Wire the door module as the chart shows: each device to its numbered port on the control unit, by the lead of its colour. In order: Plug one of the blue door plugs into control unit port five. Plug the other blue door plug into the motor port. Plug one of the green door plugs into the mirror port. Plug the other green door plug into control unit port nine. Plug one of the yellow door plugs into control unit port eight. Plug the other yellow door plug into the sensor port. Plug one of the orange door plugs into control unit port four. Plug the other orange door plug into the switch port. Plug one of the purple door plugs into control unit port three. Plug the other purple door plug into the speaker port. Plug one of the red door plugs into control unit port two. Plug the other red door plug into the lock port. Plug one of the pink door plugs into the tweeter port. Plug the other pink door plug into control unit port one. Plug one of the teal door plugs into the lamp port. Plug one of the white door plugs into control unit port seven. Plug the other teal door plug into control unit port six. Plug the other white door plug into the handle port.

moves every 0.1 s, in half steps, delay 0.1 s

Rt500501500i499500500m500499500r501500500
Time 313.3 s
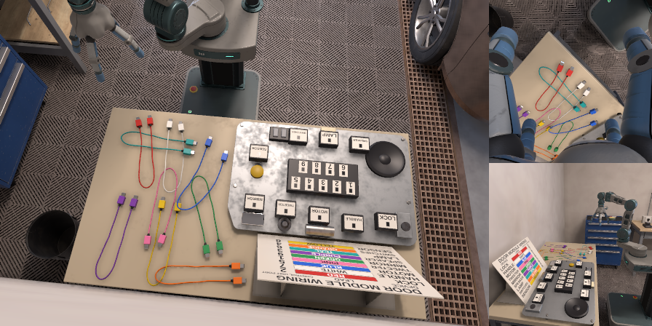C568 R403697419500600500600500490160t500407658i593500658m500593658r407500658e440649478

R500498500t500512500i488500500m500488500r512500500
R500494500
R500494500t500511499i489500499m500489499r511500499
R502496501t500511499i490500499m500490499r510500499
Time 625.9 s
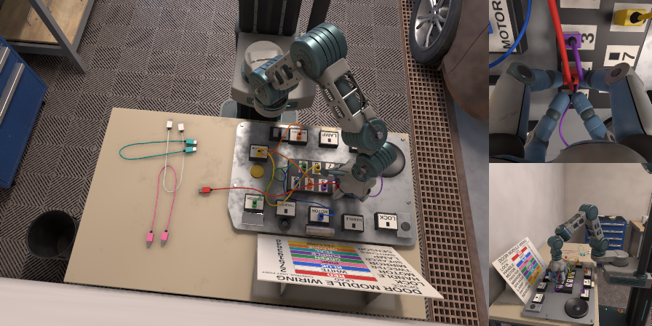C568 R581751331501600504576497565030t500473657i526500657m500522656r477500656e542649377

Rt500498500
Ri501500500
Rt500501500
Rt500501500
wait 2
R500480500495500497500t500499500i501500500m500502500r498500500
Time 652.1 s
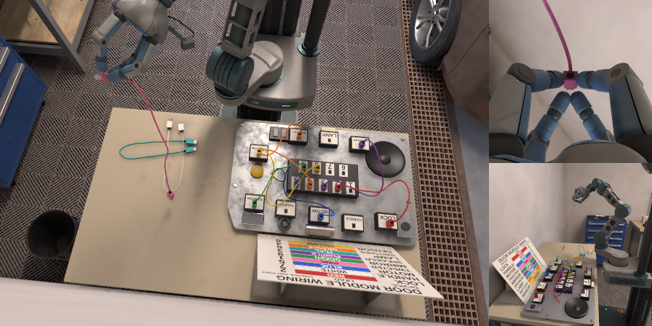C568 R435634355437543435472410467017t500477657i523500656m500513652r487500652e510651440

Ri489498495
Ri489498495
Ri489498495
Ri489498495
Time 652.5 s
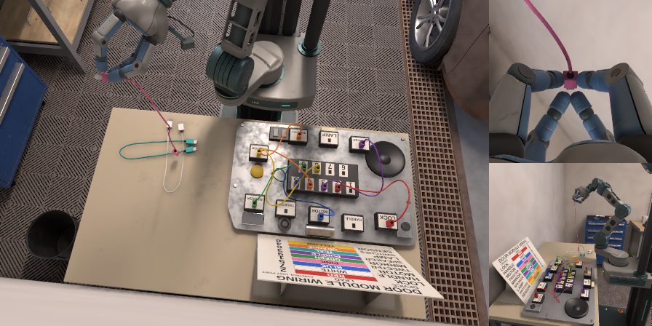C568 R435634355437543435472410467017t500477657i523500656m500513652r487500652e510651440

Ri489498495
Ri489498495
Ri489498495
Ri489498495
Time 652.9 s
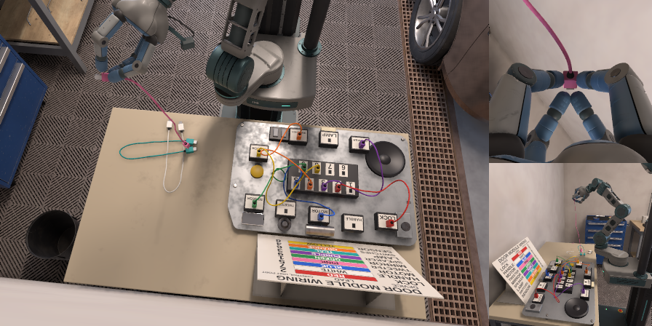C568 R435634355437543435472410467017t500477657i523500656m500513652r487500652e510651440

Ri489498495
Ri489498495
Ri489498496
Ri489498496
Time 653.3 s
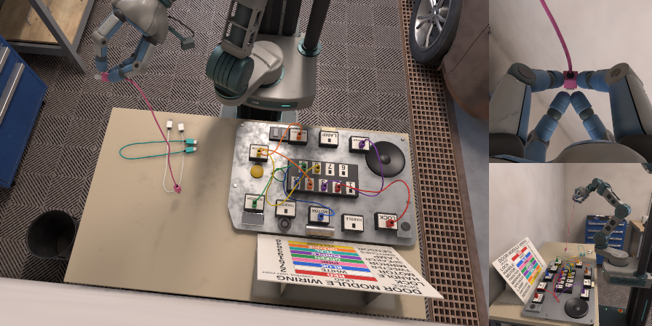C568 R435634355437543435472410467017t500477657i523500656m500513652r487500652e510651440

Ri489498495
Ri489498495
Ri489498495
Ri490498495
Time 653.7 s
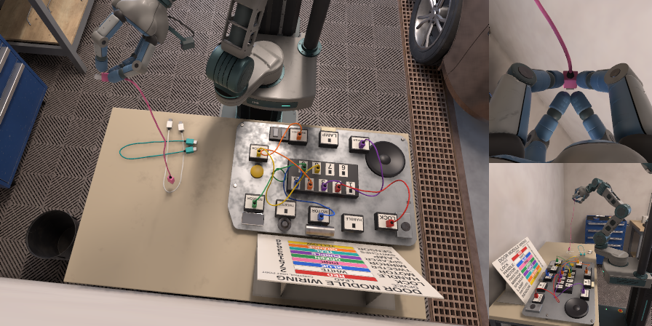C568 R435634355437543435472410467017t500476657i523500656m500513652r487500652e510651440

Ri490498495
Ri490498495
Ri489498495
Ri489497495
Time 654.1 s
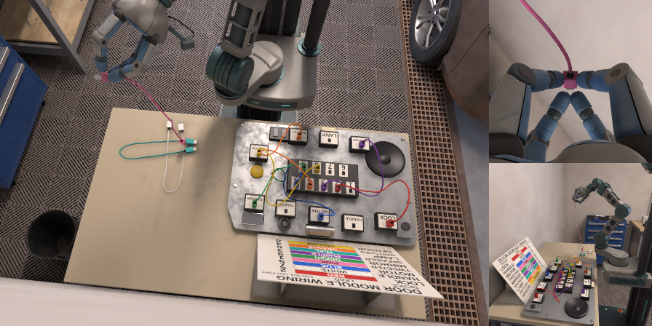C568 R435634355437543435472410467017t500477657i523500656m500513652r487500652e510651440

Ri490497496
Ri490497496
Ri490497496
Ri489497495
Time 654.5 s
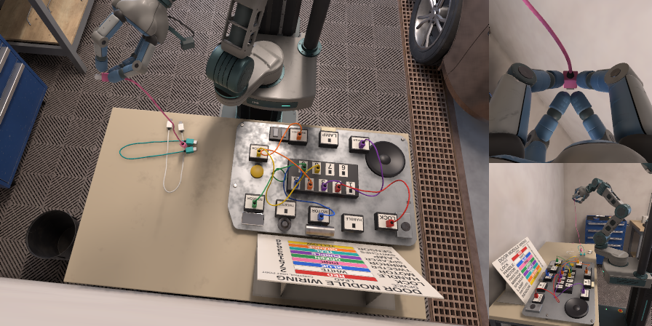C568 R435634355437543435472410467017t500477657i523500656m500513652r487500652e510651440

Ri489497495
Ri489497495
Ri489497495
R504502491501498498500i489497495
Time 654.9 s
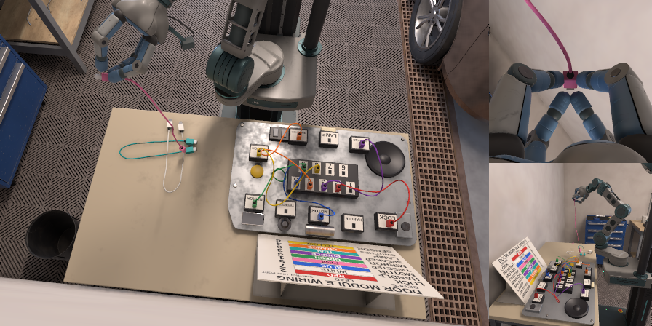C568 R435634355437543435472410467017t500477657i523500656m500513652r487500652e510651440

R506502480501494498500i489497495
R513504467501490498500i489497495
R516506460502488497500i489497495
R520506453502486497500i489497495
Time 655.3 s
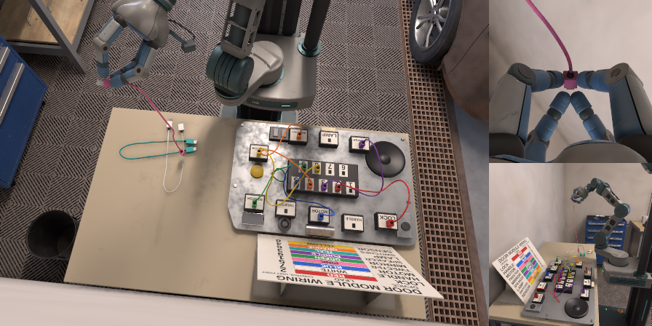C568 R436635350441544432473410465017t500477657i523500656m500513652r487500652e507650439

R521508449502486497500i489497495
R521510452502488497500i489497496
R523512455501490496500i490497496
R525516457502490494500i490497495
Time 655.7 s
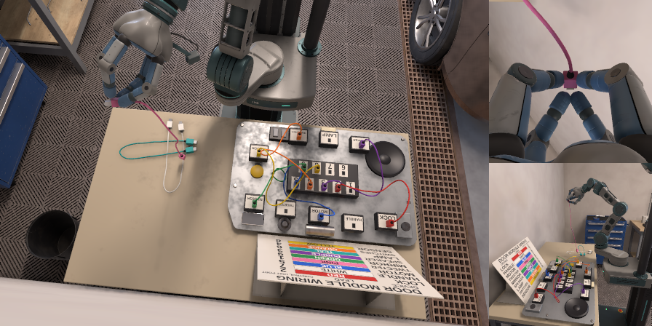C568 R440637341448547429474412461017t500477657i523500656m500513652r487500652e504648436

R526520459502488494500i489497495
R529528464503488492500i489497495
R532536471504490491500i490497496
R534542475504492488500i490497496
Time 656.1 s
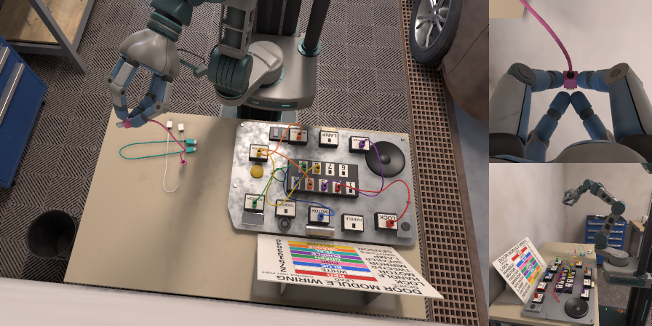C568 R447642331457551426472414457017t500477657i523500656m500513652r487500652e500647435

R538552477505492486500i490497496
R542564481506492485500i490497495
R549574482508492481500t499508496i488497494m500498499r501500499
R556588485509492477500i488497494
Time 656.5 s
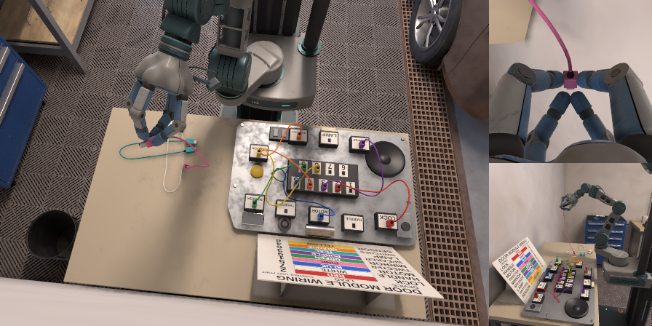C568 R454652327465556425467418453017t500477657i523500656m500513652r487500652e498647436

R560598488512492472500t499510496i485497493m500496498r504500498
R562606487514494469500t499511495i482497491m500494496r507500496
R563608486517496465500t499513494i479497490m500491495r509500495
R571606486519496462500t499515493i477497488m500490494r510500494
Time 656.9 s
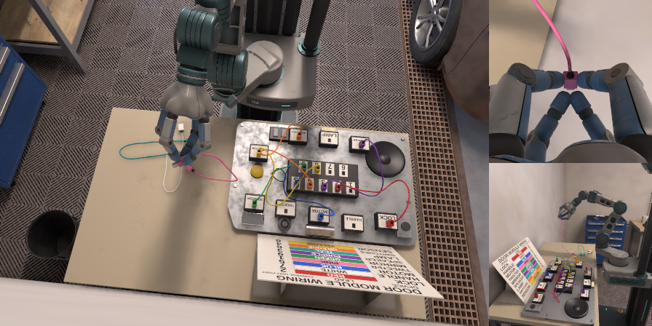C568 R467673324480567429455429446014t500477656i523500656m500511651r489500651e494647438

R577600487518496459500t499516491i474497485m500488492r512500492
R585592486520494458500i475497486
R591586485522494457500t499516492i475497486
R593582484525494457500i475497486r511500493
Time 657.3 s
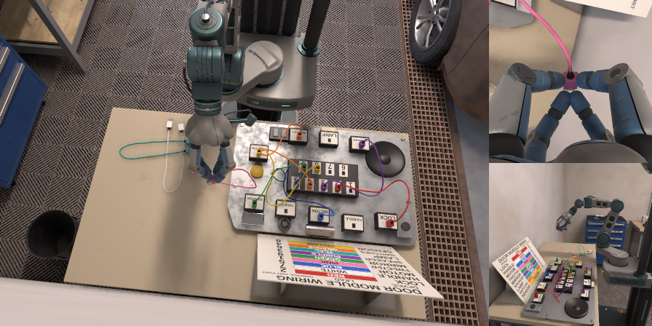C568 R483694321502579438439452437012t500478655i522500656m500509650r490500650e490644432

R593580484529494454500i474497485m500489493
R588580485535498453500i474497485
R579582484539500454500i474497485
R569588484543500459500i474497485
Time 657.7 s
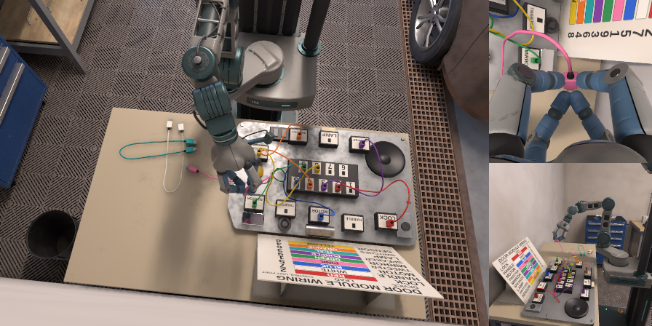C568 R503712318530585456431487429012t500478655i522500656m500509650r490500650e487642415

R556592485545500463500i474497485
R542594488543500469500i474497485
R527588492536500476500i474497485
R515566496525500485500i474497485
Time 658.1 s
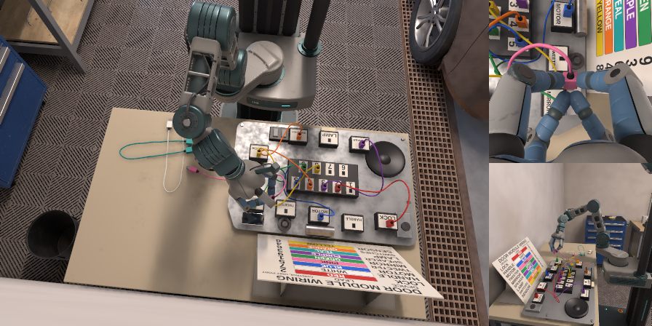C568 R517731316552583483433528432012t500478655i522500656m500509650r490500650e483647388

R508542498515498493500t499511495i481497490m500495497r505500497
R503520499t499505499i490497496m500503502r497500502
R501506498501500498500t500506498i489500496
Rm500501501r499500501
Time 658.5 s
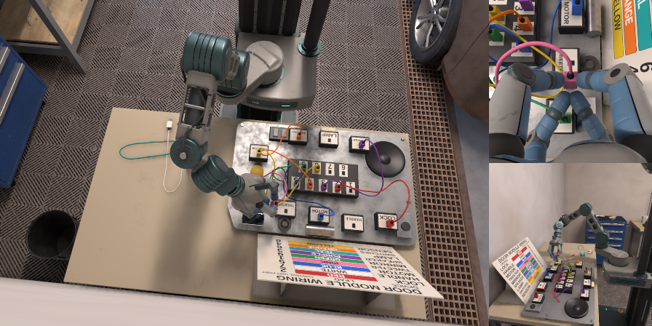C568 R519741315558581494436542436014t500477656i522500656m500511651r489500651e481653376

Rt500508497i488500495m500499500
hold
R506500499i489500495m500500501
R518502498t500507498m500501501r499500501
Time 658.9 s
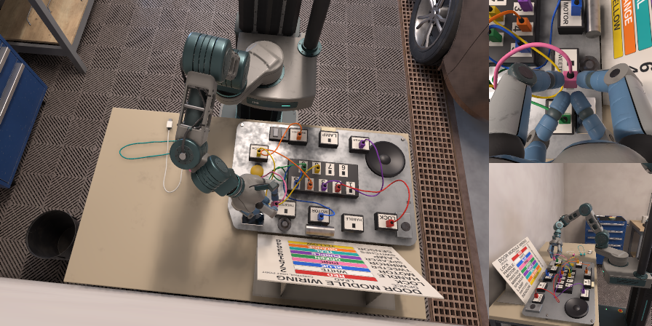C568 R519741315559581494436542436016t500477656i523500657m500512652r488500652e481653376

R533502498t500506498i490500496r498500501
R544502496m500501500
R544506496r499500501
R541514497e517504493
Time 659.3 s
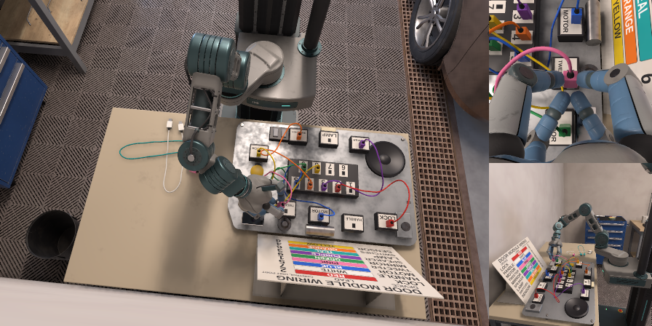C568 R525741315559581494436542436017t500477657i523500657m500513653r486500653e484653375

R528520498i491500497e510506492
R513524499m500501501e504508491
R503526499499500502500e501506491
R500524500
